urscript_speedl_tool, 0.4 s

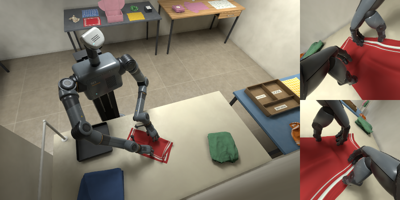R 15 1229 374, 2 100 1, 100 -2 6, 52, tips 17 12 123, 27 81 124, 6 81 124, -16 81 121. L 57 1227 491, 2 100 -3, -70 4 71, 52, tips 17 -13 124, 27 -81 125, 6 -81 125, -16 -82 121. Base. Camera 1252, 3 81 59, 100 -4 0

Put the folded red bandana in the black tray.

speedl(in_tool([0.000, 0.000, 0.003, 0.00, 0.00, 0.00]), a=5) # right
rq_move(116) # right
set_thumb([0.000, 0.000, 0.000]) # right
set_index([0.000, 0.000, 0.000]) # right
set_middle([0.000, 0.000, 0.000]) # right
set_ring([0.000, 0.000, 0.000]) # right
speedl(in_tool([0.000, 0.000, 0.003, 0.00, 0.00, 0.00]), a=5) # left
rq_move(116) # left
set_thumb([0.000, 0.000, 0.000]) # left
set_index([0.000, 0.000, 0.000]) # left
set_middle([0.000, 0.000, 0.000]) # left
set_ring([0.000, 0.000, 0.000]) # left
set_base([0.000, 0.000, 0.000])
